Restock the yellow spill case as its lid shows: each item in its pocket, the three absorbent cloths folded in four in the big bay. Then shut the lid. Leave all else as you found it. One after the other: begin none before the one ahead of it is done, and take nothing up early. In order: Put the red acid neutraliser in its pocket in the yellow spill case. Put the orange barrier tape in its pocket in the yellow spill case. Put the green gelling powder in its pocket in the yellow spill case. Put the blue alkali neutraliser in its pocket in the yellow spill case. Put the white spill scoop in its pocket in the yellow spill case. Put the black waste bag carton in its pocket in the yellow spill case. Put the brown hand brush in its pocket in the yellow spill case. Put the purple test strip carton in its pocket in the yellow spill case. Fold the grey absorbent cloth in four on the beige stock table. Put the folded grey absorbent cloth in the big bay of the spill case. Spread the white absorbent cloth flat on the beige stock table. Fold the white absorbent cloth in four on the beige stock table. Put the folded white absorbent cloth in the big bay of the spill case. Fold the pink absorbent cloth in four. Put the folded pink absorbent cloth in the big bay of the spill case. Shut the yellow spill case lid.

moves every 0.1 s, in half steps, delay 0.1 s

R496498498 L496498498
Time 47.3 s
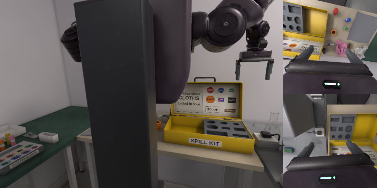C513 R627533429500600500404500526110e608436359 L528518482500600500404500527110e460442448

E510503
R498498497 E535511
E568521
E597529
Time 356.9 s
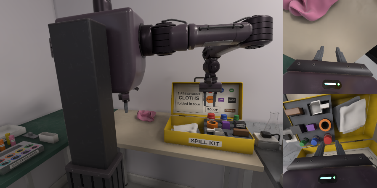C513 R591572457500600500408500540036e594486386 L469590503500600499523499403040e400490500

L565504517502466499500
L565504517500466500500
L565508517500466500500
L562516516502468499500
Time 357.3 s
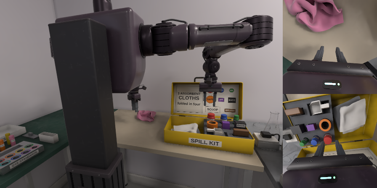C513 R591572457500600500408500540036e594486386 L484592507500600500549500413040e415494500

L560528515502470499500
L555538515502472499500
L551544514502474499500
L545548515501476497500
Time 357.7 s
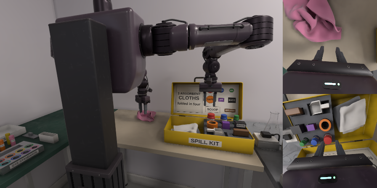C513 R591572457500600500408500540036e594486386 L498599511499600500568500426040e430499497

L530552512501486497500
L516552509
L507544508
L502532506
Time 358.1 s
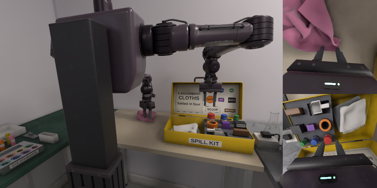C513 R591572457500600500408500540036e594486386 L505611514500600500574500432040e441507491

L498516501
hold
hold
L497502499500500500500
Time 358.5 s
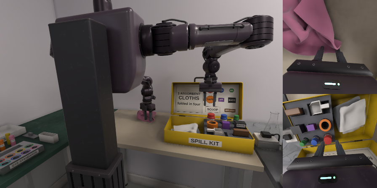C513 R591572457500600500408500540036e594486386 L505614514500600500574500432039e444509489

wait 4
L497502497
hold
L497504497
hold
hold
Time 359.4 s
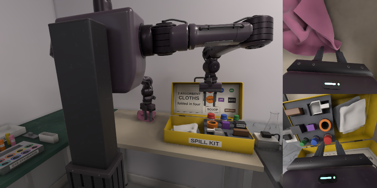C513 R591572457500600500408500540036e594486386 L505614515500600500574500432039e445510489

hold
L497502497500500500490
L497504497500500500490
L497504497499500498490
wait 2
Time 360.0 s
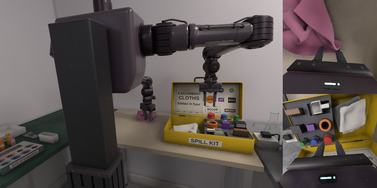C513 R591572457500600500408500540036e594486386 L505614515500600500574500433034e445510489

L497504497500500500490
L497504497500500500490
L497504497500500500490
hold
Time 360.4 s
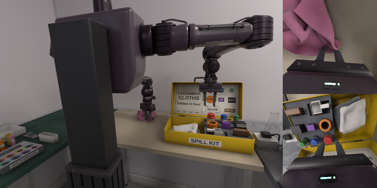C513 R591572457500600500408500540036e594486386 L505614515500600501574500433026e445510489

L496504495500502500490
L496504495500502500490
L497504497497500499490
L497504497497500499492
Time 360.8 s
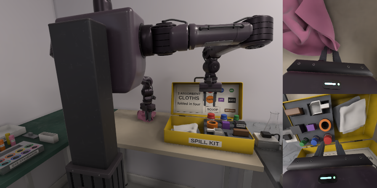C513 R591572457500600500408500540036e594486386 L505614515500600501574501432011e445510489

L496504495500500500494
L496504495500500500494
hold
hold
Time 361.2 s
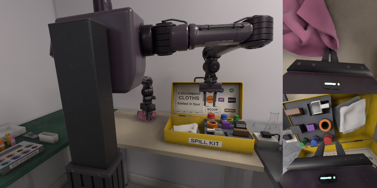C513 R591572457500600500408500540036e594486386 L505614515500600500574500432005e445510489

hold
hold
L497506497500500500490
hold
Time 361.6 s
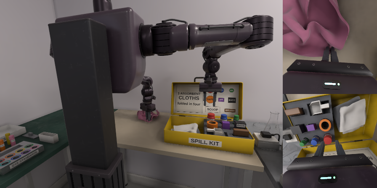C513 R591572457500600500408500540036e594486386 L505614515500600500574500432005e445510489

L496504495
hold
hold
hold
hold
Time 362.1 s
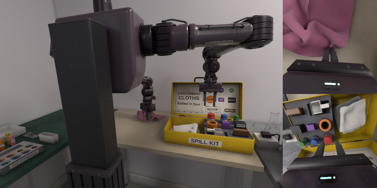C513 R591572457500600500408500540036e594486386 L505614515500600501574501433004e445510489

hold
hold
L497502497
hold
L496504495
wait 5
R484494498502492499500 L493490492
R469490497504484499500 L489474487
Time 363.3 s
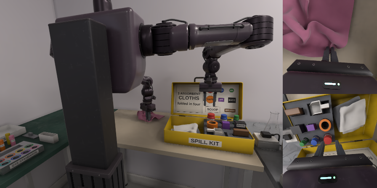C513 R591572457500600500408500540036e594486386 L505614515500600501574501433004e445510489

R457486495506478500500 L484456483
R448482493508472499500 L482444481497500499500
R443480492508470499500 L479442480497502499500
R444482494506470500500 L477444481498504501500
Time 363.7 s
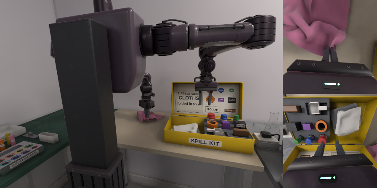C513 R583569456501600504403500524036e594486382 L503606512500600500574500432004e438505493

R447484495506470500500 L476446484500510500500
R447484495508470499500 L474446484500516500500
R445484496509470501500 L470446484498518501500e471464514
R445486496507470502500 L468448485498518501500e475448512
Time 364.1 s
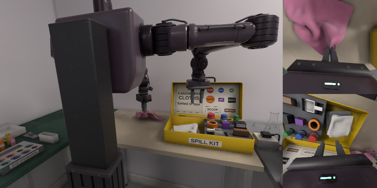C513 R571566455500600510400500500036e593487380 L498594508500600500569500427004e429498498

R445488498507470502500 L470448484500518500500e480434510
R447488502510472503500 L471448486500518500500e480428508
R448490504510472504500 L469448487500518500500e475434503
R448492504511472506500 L468448485498520501500e475452501
